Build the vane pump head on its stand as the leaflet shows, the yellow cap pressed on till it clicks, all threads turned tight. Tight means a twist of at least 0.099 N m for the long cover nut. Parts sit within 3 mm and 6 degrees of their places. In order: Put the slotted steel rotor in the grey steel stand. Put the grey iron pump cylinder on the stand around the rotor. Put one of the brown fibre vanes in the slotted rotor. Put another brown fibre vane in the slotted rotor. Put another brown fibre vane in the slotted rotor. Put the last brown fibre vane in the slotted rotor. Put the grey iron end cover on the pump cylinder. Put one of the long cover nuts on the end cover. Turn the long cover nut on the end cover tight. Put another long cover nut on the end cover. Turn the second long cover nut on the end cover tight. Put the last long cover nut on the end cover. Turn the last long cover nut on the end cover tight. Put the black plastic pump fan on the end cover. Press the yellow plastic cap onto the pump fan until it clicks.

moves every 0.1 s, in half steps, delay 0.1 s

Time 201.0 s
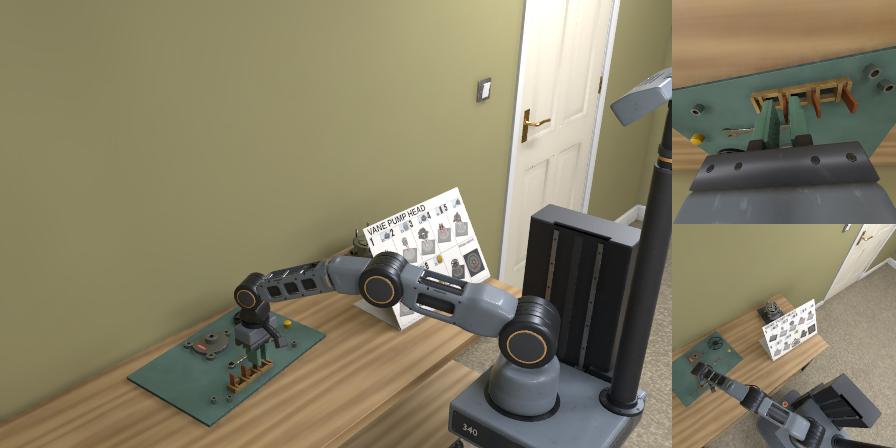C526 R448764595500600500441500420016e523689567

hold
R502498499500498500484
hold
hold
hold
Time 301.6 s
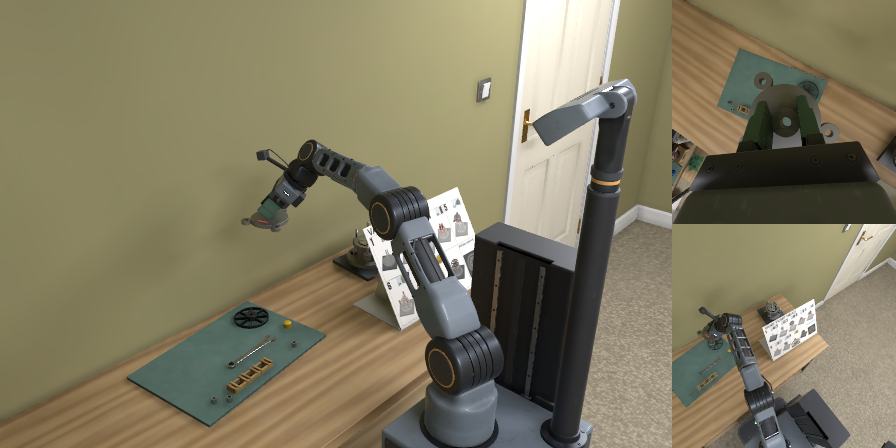C526 R452682641432573506509500600031e530649565

B480500499
B473500500
B467500501
R503496500 B462500500
B456500499
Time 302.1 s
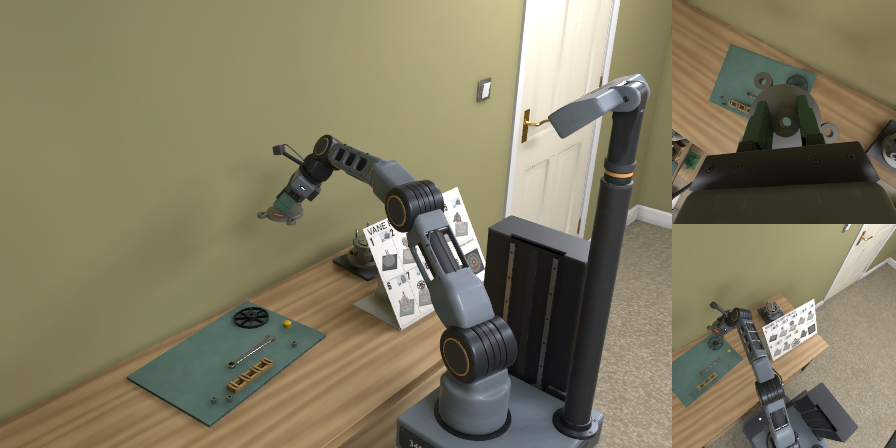C526 R464682653432573507510500599031e541649577

B450500498
B445500498
B441500497
B437500497
B434500496
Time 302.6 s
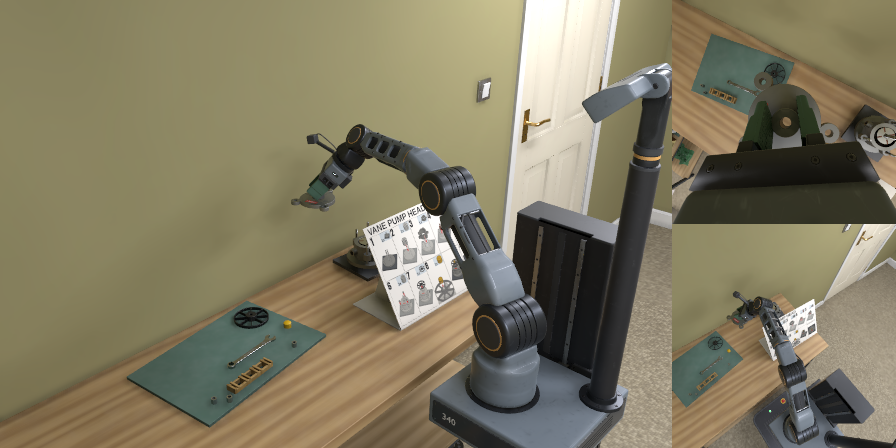C526 R483682673432573507511500599031e558649594

B431500496
B429500496
B427500496
B427500496
B427500496
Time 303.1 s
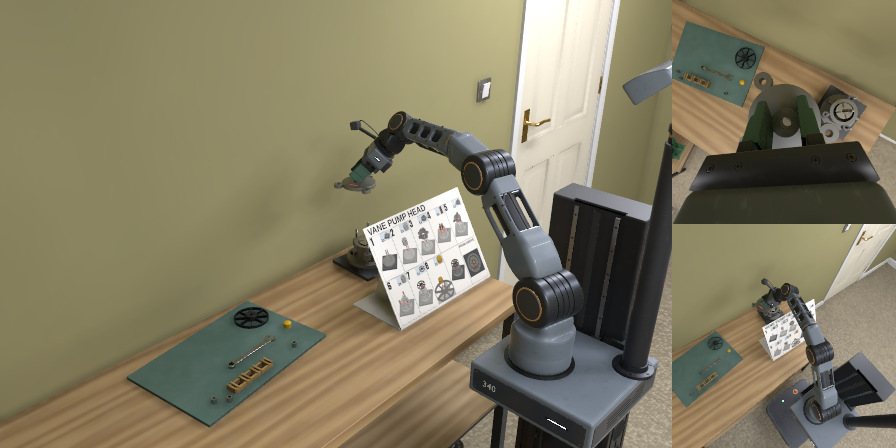C526 R512682701432573508512500599031e586649620

B428500496
B429500496
B430501496
B433501496
B436500497
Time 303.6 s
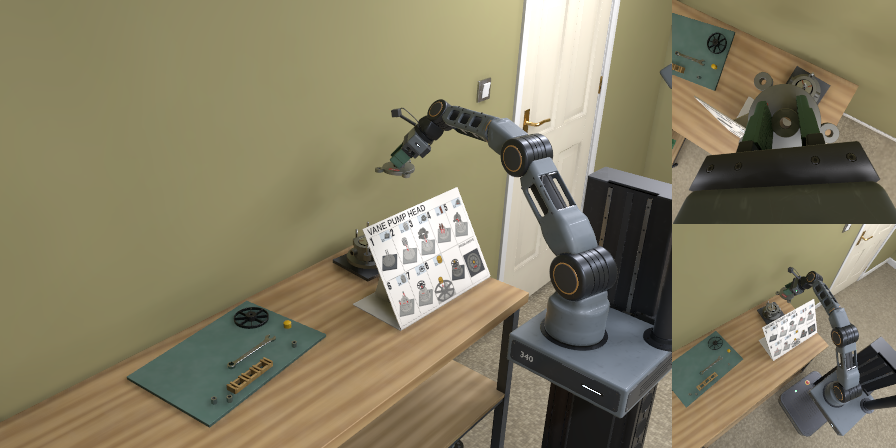C526 R543682729432573509514500599031e614649647

B440500499
B444500498
B449500497
B454500498
B460500498
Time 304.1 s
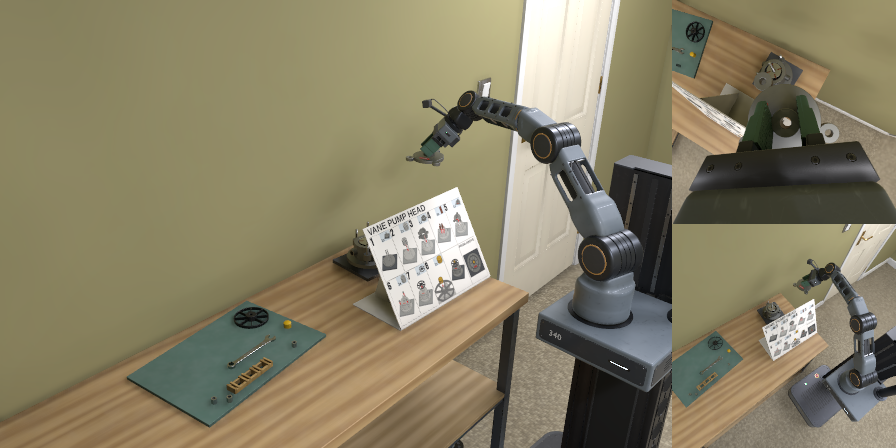C526 R566682751432573510514500599031e638649669

B466500498
B472500498
B479500499
B486500499
B492500500
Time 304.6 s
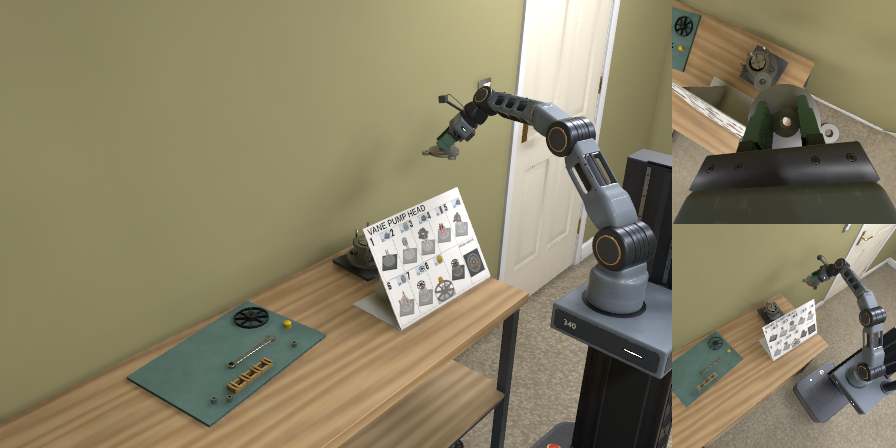C526 R578682762433573510515500599031e651649681

B497500501
B497500506
B494500513
B489500521
R501496499 B486500528
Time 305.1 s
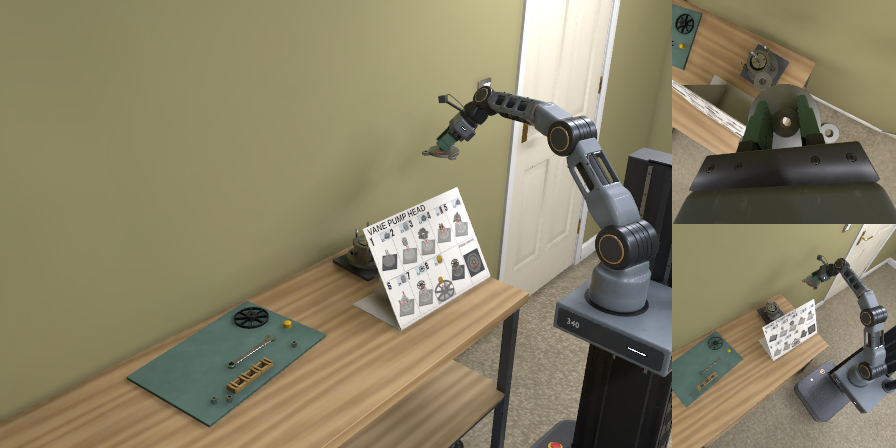C526 R578682761432573508513500599031e653649683

B483500535
B479499542
B475499549
B473499554
R502496499 B470498558
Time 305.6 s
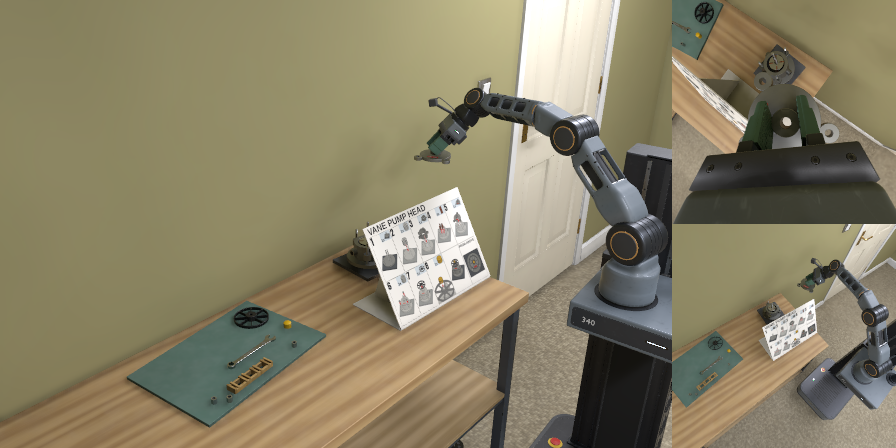C526 R569682750432573498498500600031e655649684

B467498564
B465498568
B463498571
R501496497500498500500 B461497576
B460497580
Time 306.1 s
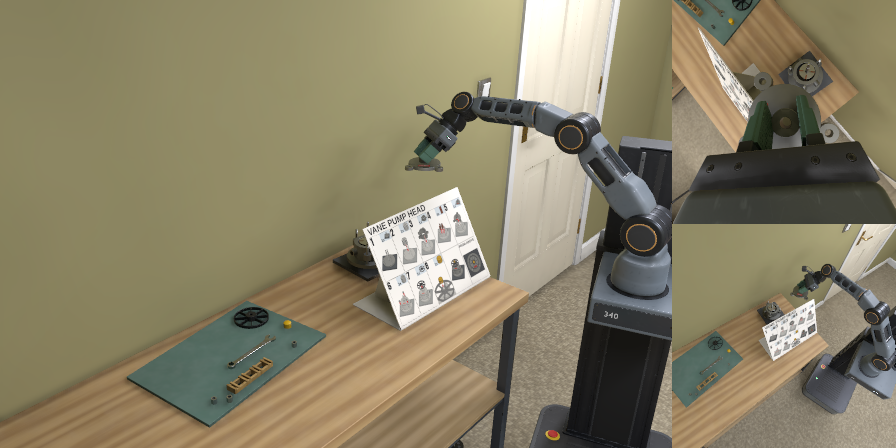C526 R557682728435573479469500595031e659649689

B458497581
B457496582
B457496585
B457496584
B456496582
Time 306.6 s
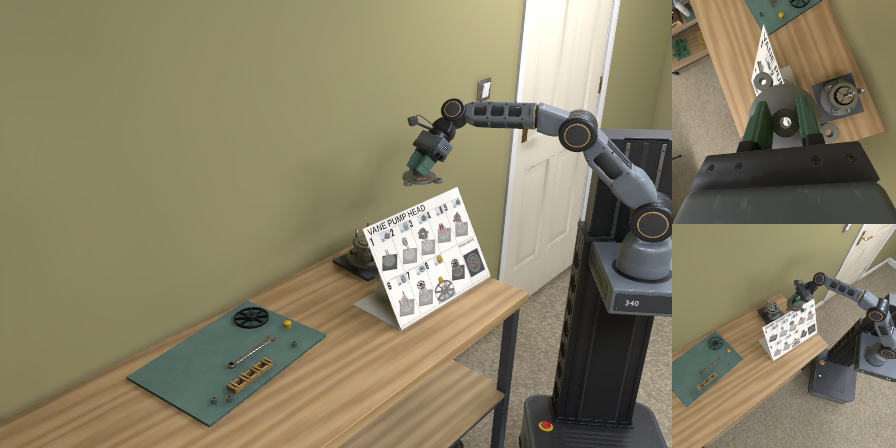C526 R553682703444573461444500583031e660649694

B456496583
B457496582
B458496579
B459497577
B461497574
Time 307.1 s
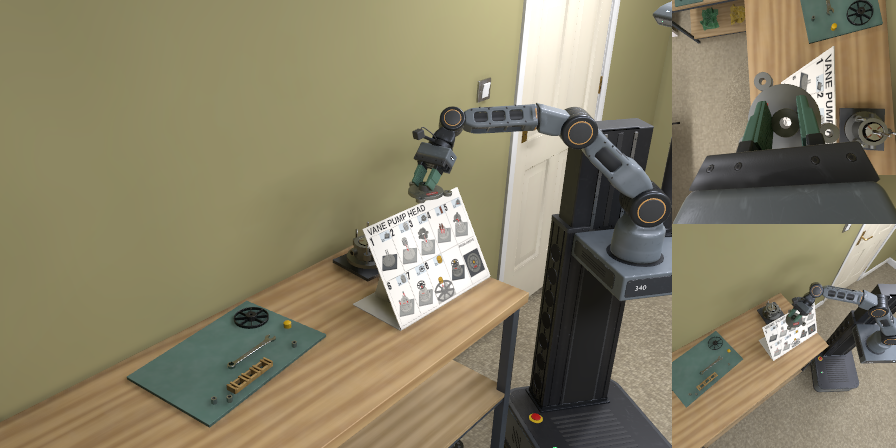C526 R555682676459573446421500561031e661649700

B463497572
B465497568
B467497562
R501496503 B470497557
B472498552
